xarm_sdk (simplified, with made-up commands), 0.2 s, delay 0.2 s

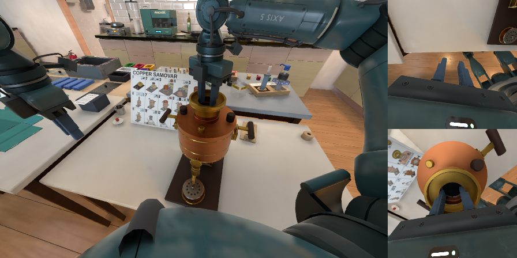R 435 -165 296, 0 -1 -100, -89 -46 1, 35. L 418 200 282, 0 0 -100, -69 -72 0, 28. Base. Head -17 43. Camera 109 -24 509, 70 -21 -68, -29 -96 0
right.set_servo_cartesian([434.8, -165.3, 296.5, 179.5, -0.4, -62.3])
right.set_gripper_position(267)
left.set_servo_cartesian([417.8, 200.1, 282.4, -179.9, -0.3, -43.7])
left.set_gripper_position(213)
base.move(0.0, 0.0, 0.0)
head.move(-16.8, 43.1)

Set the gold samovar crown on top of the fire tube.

right.set_servo_cartesian([435.0, -165.4, 285.0, 179.6, -0.5, -62.5])
right.set_gripper_position(293)
left.set_servo_cartesian([417.6, 200.2, 282.5, -179.9, -0.3, -43.7])
base.move(0.1, 0.1, 0.0)
